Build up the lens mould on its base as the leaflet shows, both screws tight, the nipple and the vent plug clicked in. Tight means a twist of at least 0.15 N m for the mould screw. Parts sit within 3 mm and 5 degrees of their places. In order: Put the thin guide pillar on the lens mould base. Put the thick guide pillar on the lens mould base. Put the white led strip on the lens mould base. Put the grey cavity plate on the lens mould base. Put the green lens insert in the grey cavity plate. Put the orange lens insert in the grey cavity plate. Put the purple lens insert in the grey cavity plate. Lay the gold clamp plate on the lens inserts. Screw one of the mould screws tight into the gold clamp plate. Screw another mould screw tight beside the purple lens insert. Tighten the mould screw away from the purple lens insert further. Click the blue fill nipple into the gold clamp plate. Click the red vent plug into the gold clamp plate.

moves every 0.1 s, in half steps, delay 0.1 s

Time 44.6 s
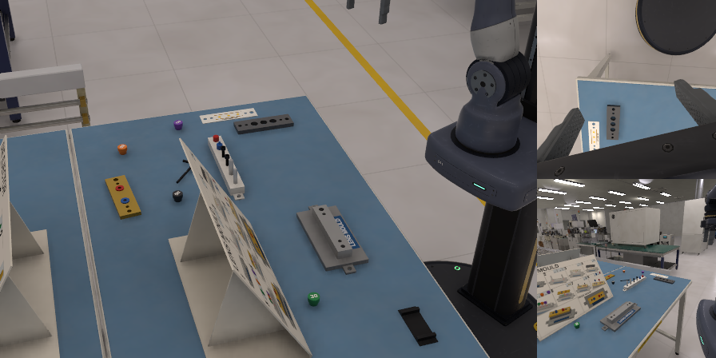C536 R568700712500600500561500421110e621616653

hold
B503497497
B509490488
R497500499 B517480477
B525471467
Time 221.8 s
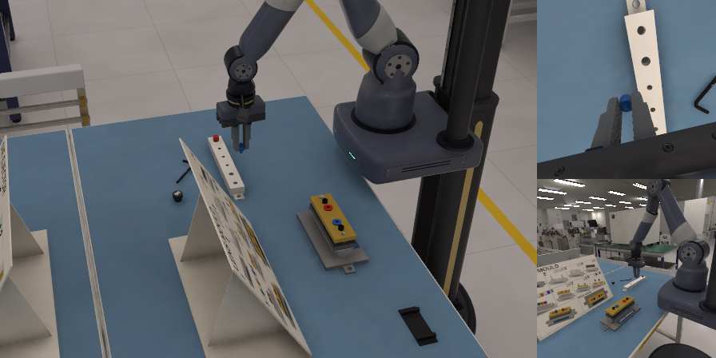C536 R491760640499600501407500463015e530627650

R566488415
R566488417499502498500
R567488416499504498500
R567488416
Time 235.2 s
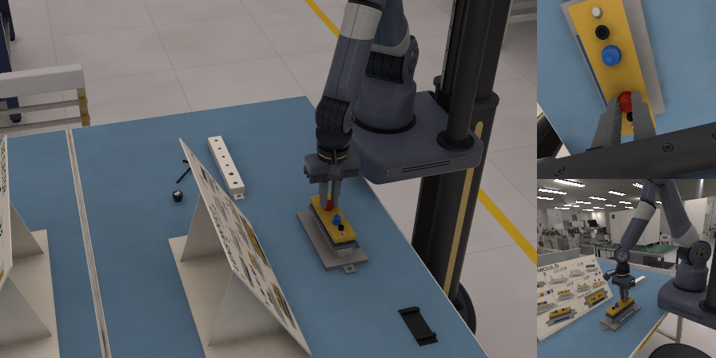C536 R538760586500600500404500472015e555627620

hold
hold
R501506502
R499502503
R499498503
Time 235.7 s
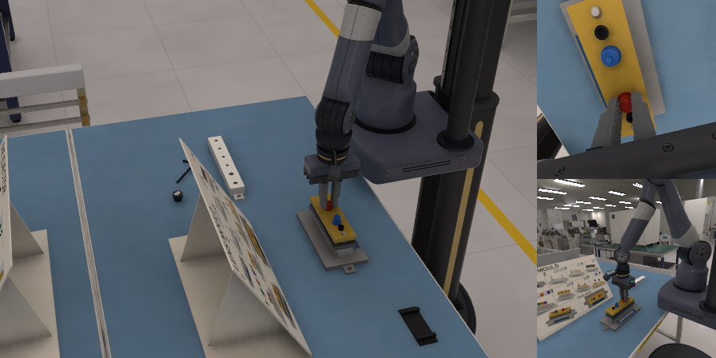C536 R538760586500600500404500472015e555627620

R499494503
hold
hold
R501494502500500500510
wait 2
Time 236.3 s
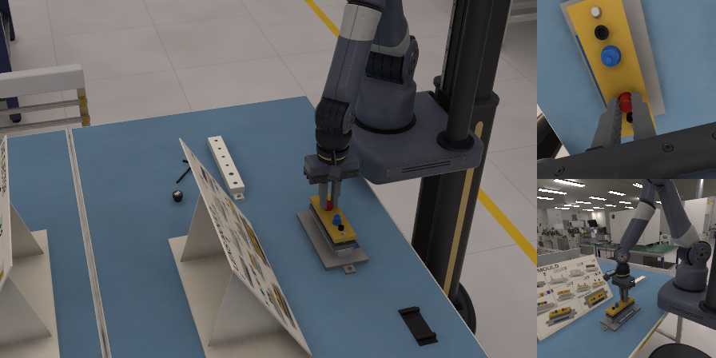C536 R538760586500600500404500472022e556626621

R499498503
R499492503
R499478503
R503458501500500500540
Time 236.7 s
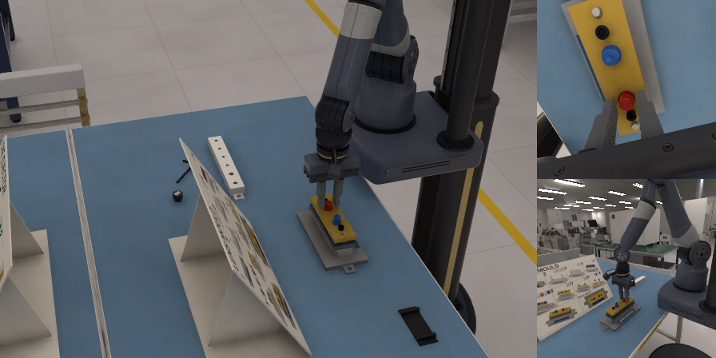C536 R538758586500600500404500472025e557625623

R505436497500500500540
R514426484500500500540
R525426469500500500540
R534434457500500500540
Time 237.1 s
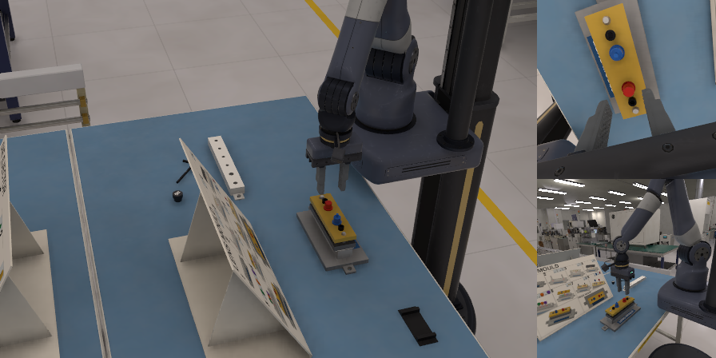C536 R540745584500600500404500472048e563620632

R536444456500500500540
R532456461500500500539
R523470473
R512484485
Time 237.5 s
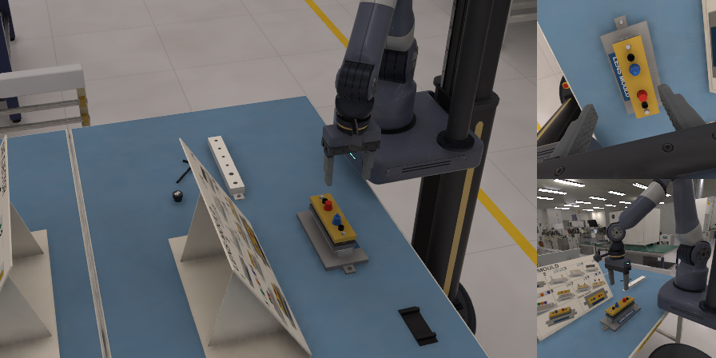C536 R547733574499600500404499472084e568619634

R504492495
hold
hold
R499500503
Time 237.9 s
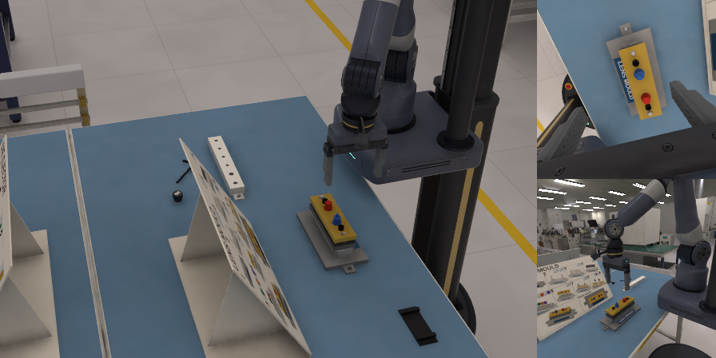C536 R548732573499600500404499472100e568619634

hold
hold
hold
hold
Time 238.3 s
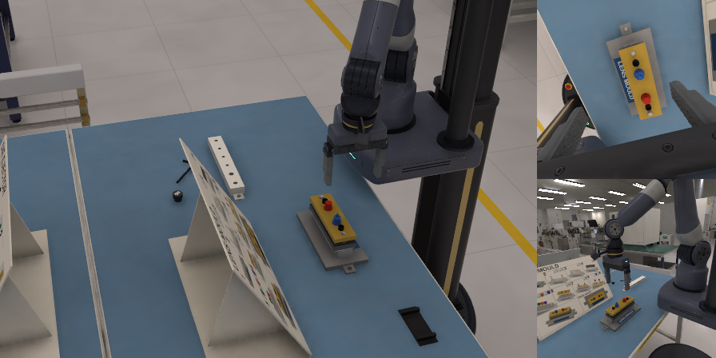C536 R548732573499600500404499472100e568619634

hold
hold
hold
hold
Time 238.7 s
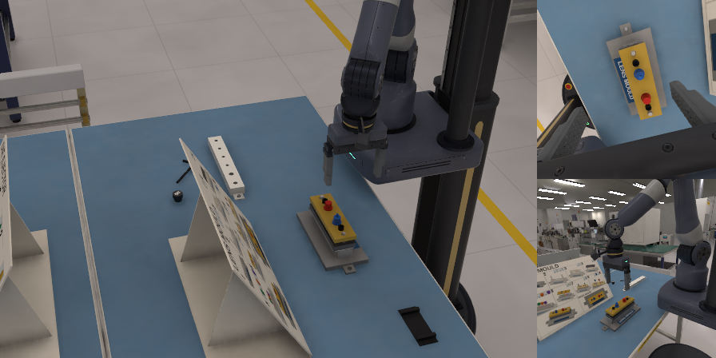C536 R548732573499600500404499472100e568619634

done
